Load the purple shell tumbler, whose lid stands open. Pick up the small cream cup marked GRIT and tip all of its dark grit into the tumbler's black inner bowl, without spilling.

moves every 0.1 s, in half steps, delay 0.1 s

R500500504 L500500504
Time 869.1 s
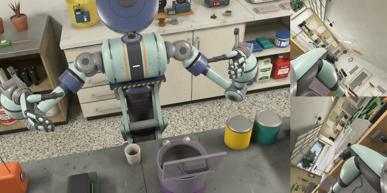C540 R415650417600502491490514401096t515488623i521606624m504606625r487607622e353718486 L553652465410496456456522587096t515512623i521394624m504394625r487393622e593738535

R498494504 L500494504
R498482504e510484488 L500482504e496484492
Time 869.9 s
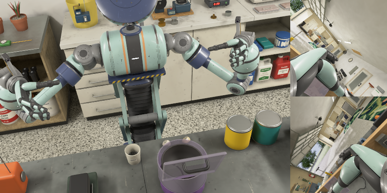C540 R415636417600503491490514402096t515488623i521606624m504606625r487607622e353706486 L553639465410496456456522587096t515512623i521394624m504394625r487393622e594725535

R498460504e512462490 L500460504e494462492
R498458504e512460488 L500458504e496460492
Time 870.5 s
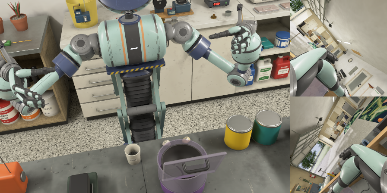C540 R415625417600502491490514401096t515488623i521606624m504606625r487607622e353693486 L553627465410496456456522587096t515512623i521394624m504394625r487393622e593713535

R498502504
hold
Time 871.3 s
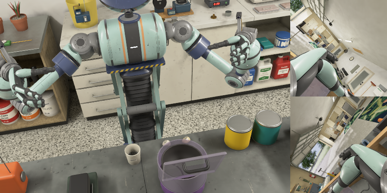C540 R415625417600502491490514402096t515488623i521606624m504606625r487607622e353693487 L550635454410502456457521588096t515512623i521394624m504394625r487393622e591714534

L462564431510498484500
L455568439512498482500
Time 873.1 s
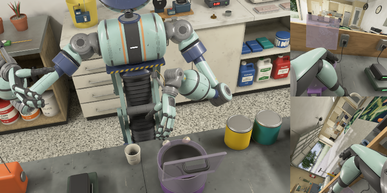C540 R415625417600502491490514402096t515488623i521606624m504606625r487607622e353693487 L487709449438575476465501594096t515512623i521394624m504394625r487393622e567724514

L449560527
L464548517502500498500
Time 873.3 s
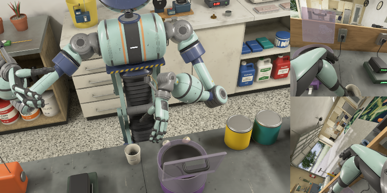C540 R415625417600502491490514402096t515488623i521606624m504606625r487607622e353693487 L481716452440576477465501594096t515512623i521394624m504394625r487393622e562728515

L474536509e490510506
L486520506
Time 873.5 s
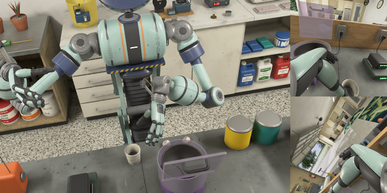C540 R415625417600502491490514402096t515488623i521606624m504606625r487607622e353693487 L478721453440577477465500594096t515512623i521394624m504394625r487393622e559731517

L496506504
hold
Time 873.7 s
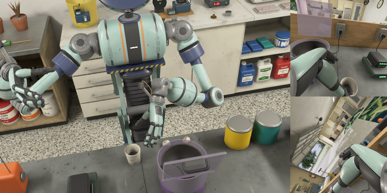C540 R415625417600502491490514402096t515488623i521606624m504606625r487607622e353693487 L477723454440577477465500594096t515512623i521394624m504394625r487393622e559732518

hold
hold
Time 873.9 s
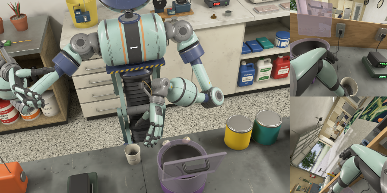C540 R415625417600502491490514402096t515488623i521606624m504606625r487607622e353693487 L477723454440577478465500594096t515512623i521394624m504394625r487393622e559732518

hold
L498496504
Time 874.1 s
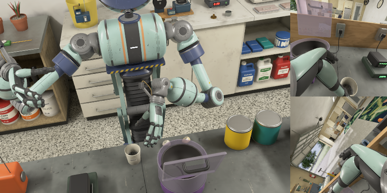C540 R415625417600502491490514402096t515488623i521606624m504606625r487607622e353693487 L477723454440577478465500594096t515512623i521394624m504394625r487393622e559732518

hold
hold
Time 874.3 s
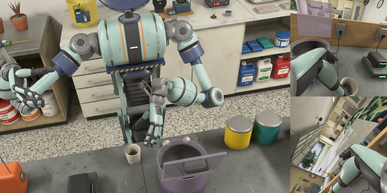C540 R415625417600502491490514402096t515488623i521606624m504606625r487607622e353693487 L477722454440577478465500594096t515512623i521394624m504394625r487393622e559732518

hold
L490514502t500497501i500503501m500503500r500504500
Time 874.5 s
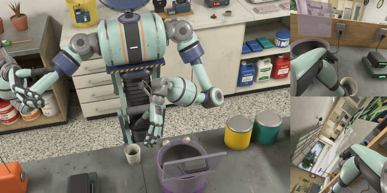C540 R415625417600502491490514402096t515488623i521606624m504606625r487607622e353693487 L477722454440577478465500594096t515512623i521394624m504394625r487393622e559732518

L480530502t500496501i500505501m500505500r500505500
L474542499t500495501m500505500r500505500
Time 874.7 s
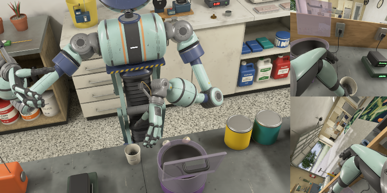C540 R415625417600502491490514402096t515488623i521606624m504606625r487607622e353693487 L475724454440577478465500594096t515511623i521396625m504395625r488395622e558732518

L474548497t500496501i500505500m500505500r500505500
L474552495498500498500t500495501i500502500m500501500
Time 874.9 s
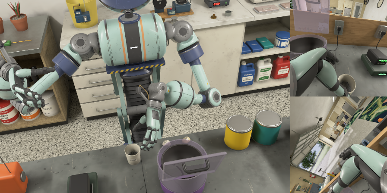C540 R415625417600502491490514402096t515488623i521606624m504606625r487607622e353693487 L473729453440577478465500594093t515507624i521400625m504399625r488398622e556734520

L474556495t500485502i500508501m500504500e490508510
L478552497t500499500i500501500m500501500e494506508
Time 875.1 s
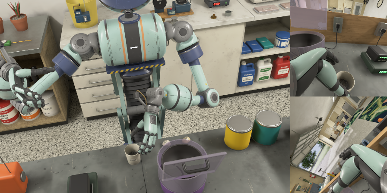C540 R415625417600502491490514402096t515488623i521606624m504606625r487607622e353693487 L470735452440577477465500594089t515505625i521402625m504400625r488401622e555736522

L482546498t500492501i500506501m500504500e492506506
L486540498t500507498i500497499m500501500
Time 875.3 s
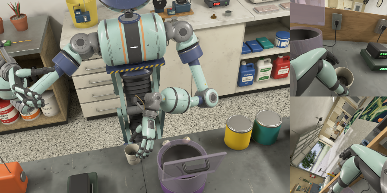C540 R415625417600502491490514402096t515488623i521606624m504606625r487607622e353693487 L468741452441577477465501594081t515499626i521405626m504402625r488401622e554737524

L488534498t500504499
L490524500m500499500
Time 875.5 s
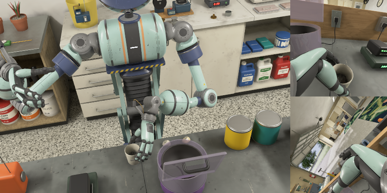C540 R415625417600502491490514402096t515488623i521606624m504606625r487607622e353693487 L466745451441577477465500594081t515500625i521405626m504403625r488401622e553738526

L492516500i500498500
hold
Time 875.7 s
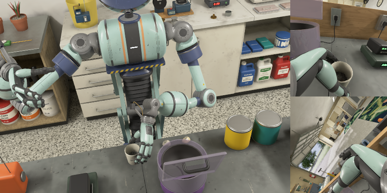C540 R415625417600502491490514402096t515488623i521606624m504606625r487607622e353693487 L465748451440577477465500594086t515504625i521403625m504403625r488401622e552739526

hold
L500500504
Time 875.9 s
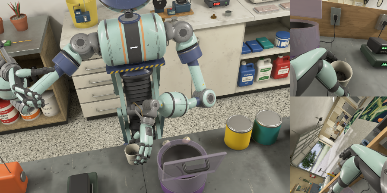C540 R415625417600502491490514402096t515488623i521606624m504606625r487607622e353693487 L465748450440577477465500594087t515504625i521402625m504402625r488401622e551739527

hold
hold
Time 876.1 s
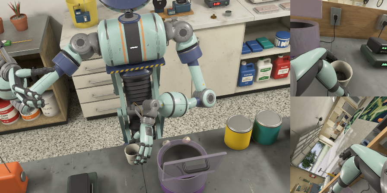C540 R415625417600502491490514402096t515488623i521606624m504606625r487607622e353693487 L465748451440577477465500594087t515504625i521402625m504402625r488401622e551739527

hold
Lt500497500i500504500m500504500r500503500
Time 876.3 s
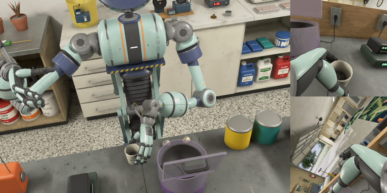C540 R415625417600502491490514402096t515488623i521606624m504606625r487607622e353693487 L465748451440577477465500594087t515504625i521402625m504402625r488401622e552739527

Lt500496500i500505500m500505500r500505500
Lt500496500i500505500m500505500r500505500
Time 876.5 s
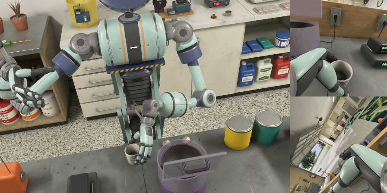C540 R415625417600502491490514402096t515488623i521606624m504606625r487607622e353693487 L465748451440577477465500594084t515503625i521404625m504404625r488403622e552739527

Lt500496500i500505500m500505500r500505500
Lt500496500i500505500m500505500r500505500
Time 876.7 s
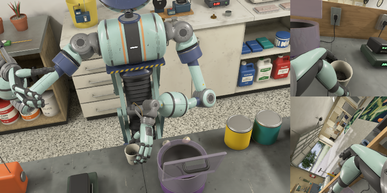C540 R415625417600502491490514402096t515488623i521606624m504606625r487607622e353693487 L465748451440577477465500594078t515500625i521407625m504407625r488406622e552739527

Lt500496500i500505500m500505500r500505500
Lt500496500i500505500m500505500r500505500
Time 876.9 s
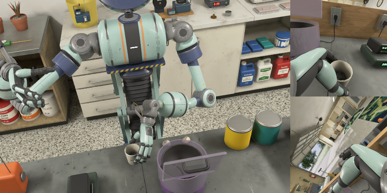C540 R415625417600502491490514402096t515488623i521606624m504606625r487607622e353693487 L465748451440577477465500594072t515498625i521410625m504410625r488409622e552739527

Lt500496500i500505500m500505500r500505500
Lt500496500i500505500m500505500r500505500
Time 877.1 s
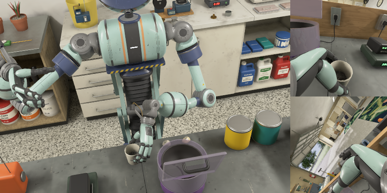C540 R415625417600502491490514402096t515488623i521606624m504606625r487607622e353693487 L465748451440577477465500594067t515495625i521413625m504413625r488412622e552739527

Lt500496500i500505500m500505500r500505500
Lt500496500i500505500m500505500r500505500
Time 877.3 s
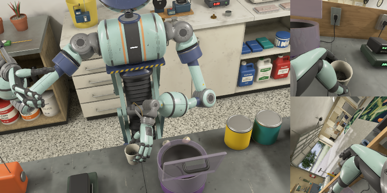C540 R415625417600502491490514402096t515488623i521606624m504606625r487607622e353693487 L465748451440577477465500594062t515493625i521416625m504416625r488415622e552739527

Lt500496500i500505500m500505500r500505500
Lt499500500i500501500m499500500r500505500
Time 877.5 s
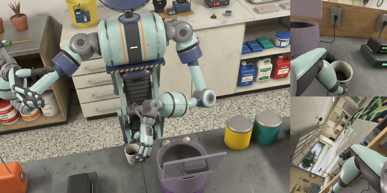C540 R415625417600502491490514402096t515488623i521606624m504606625r487607622e353693487 L465748451440577477465500594059t515492625i521418625m504419625r488418622e552739527

Lt500494500i500502500m500501500r500504500
Lt500488499i500505499m500502499
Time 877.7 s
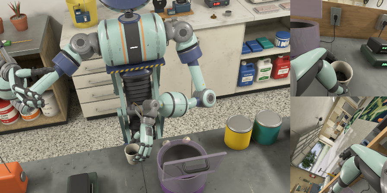C540 R415625417600502491490514402096t515488623i521606624m504606625r487607622e353693487 L465748451440577477465500594059t515493625i521419625m504419625r488421622e552739527

Lt501484499i500507499m500504499
L500490502i500508499m500504499
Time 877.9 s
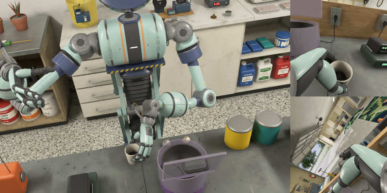C540 R415625417600502491490514402096t515488623i521606624m504606625r487607622e353693487 L465748451440577477465500594057t515491624i521419625m504419625r488423622e552739527

L500476502t501485499i500510499m500507499r500503500
L500460502
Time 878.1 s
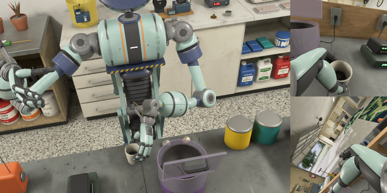C540 R415625417600502491490514402096t515488623i521606624m504606625r487607622e353693487 L465747451440577477465500594057t515490624i521419625m504418625r488423622e551739527

L500448502e499482464
L502436502r500501500e499478456
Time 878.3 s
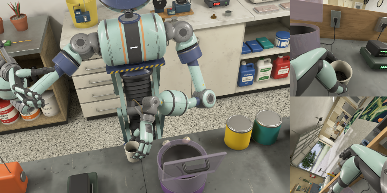C540 R415625417600502491490514402096t515488623i521606624m504606625r487607622e353693487 L465742450440577477465500594056t515490624i521419625m504419625r488425622e551739525

L506424500500500500500e495476454
L514412494500498500500e495472448
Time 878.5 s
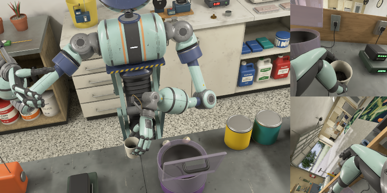C540 R415625417600502491490514402096t515488623i521606624m504606625r487607622e353693487 L466735450441577477465500594056t515491624i521419625m504419625r488425622e551737521

L522404489500496500500e497464444
L534408485500496500500e503462446
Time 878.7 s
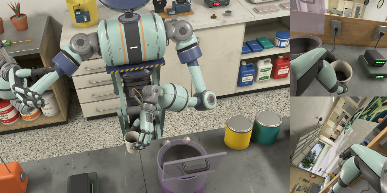C540 R415625417600502491490514402096t515488623i521606624m504606625r487607622e353693487 L468725449441577476463501593056t515491624i521419625m504419625r488425622e550734516

L547414479500494500500e513460452
L561424471500492498500
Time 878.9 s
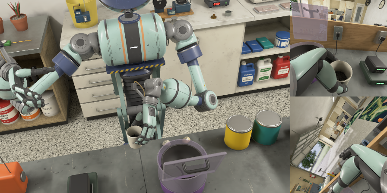C540 R415625417600502491490514401096t515488623i521606624m504606625r487607622e353693487 L472716447441577475462500592056t515491624i521419625m504419625r488425622e550730511

L571438466498490492500
L579452462496490486500
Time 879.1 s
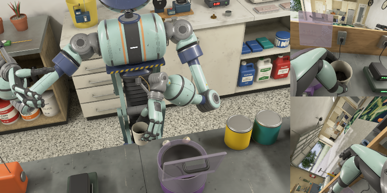C540 R415625417600502491490514402096t515488623i521606624m504606625r487607622e353693486 L479708443443578473459501591056t515491624i521419625m504419625r488425622e552726506

L583464458494492480500
L585476456493492476500
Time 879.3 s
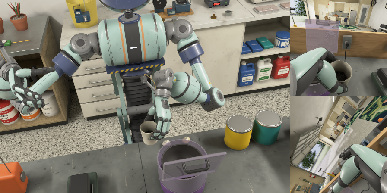C540 R415625417600502491490514402096t515488623i521606624m504606625r487607622e353693487 L488704438449581470456505590056t515491624i521419625m504419625r488425622e556722504

L585486456491492474500r500502500e554460497
L585492458493494470500
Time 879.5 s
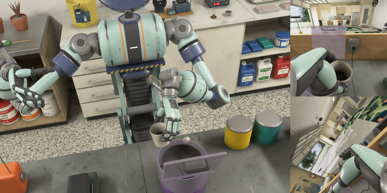C540 R415625417600502491490514402096t515488623i521606624m504606625r487607622e353693487 L498702433458584466454512588056t515491624i521419625m504419625r488425622e561718503

L583496458493496468500
L577498460493496470500
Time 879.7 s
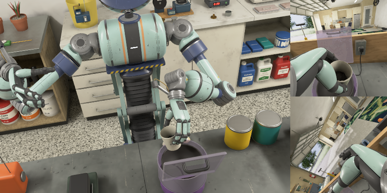C540 R415625417600502491490514402096t515488623i521606624m504606625r487607622e353693486 L508702428468588464454520587056t515491624i521419625m504419625r488425622e568713503

L567502468493498472500
L553502473495500474500
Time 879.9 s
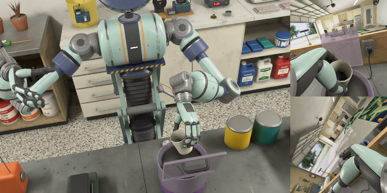C540 R415625417600502491490514402096t515488623i521606624m504606625r487607622e353693486 L516702423479590461456527586056t515491624i521419625m504419625r488425622e572710504

L538502481495500478500
L526500489496500486500
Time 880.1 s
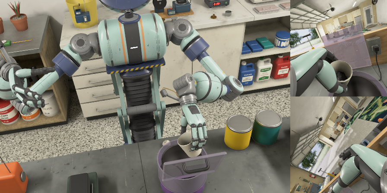C540 R415625417600502491490514402096t515488623i521606624m504606625r487607622e353693486 L522703420487590459459532585056t515491624i521419625m504419625r488425622e575708505

hold
L500498502
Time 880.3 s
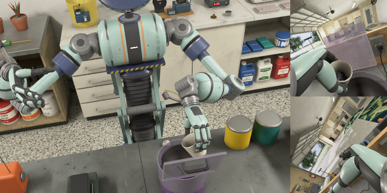C540 R415625417600502491490514402096t515488623i521606624m504606625r487607622e353693486 L525703418491591458460535585056t515491624i521419625m504419625r488425622e577707506

hold
hold
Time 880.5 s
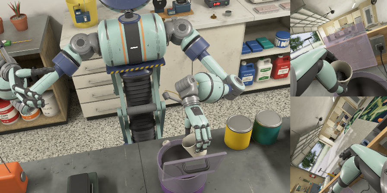C540 R415625417600502491490514402096t515488623i521606624m504606625r487607622e353693486 L525703418491590458460535585056t515491624i521419625m504419625r488425622e577707506

hold
hold
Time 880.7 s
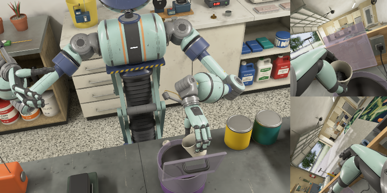C540 R415625417600502491490514402096t515488623i521606624m504606625r487607622e353693486 L525703418491590458460535585056t515491624i521419625m504419625r488425622e577707506

hold
L498498502496504490500
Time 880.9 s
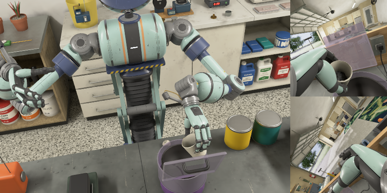C540 R415625417600502491490514402096t515488623i521606624m504606625r487607622e353693486 L525703418491590458460535585056t515491624i521419625m504419625r488425622e577707506

L496498500492510480500
L494498500491512474500
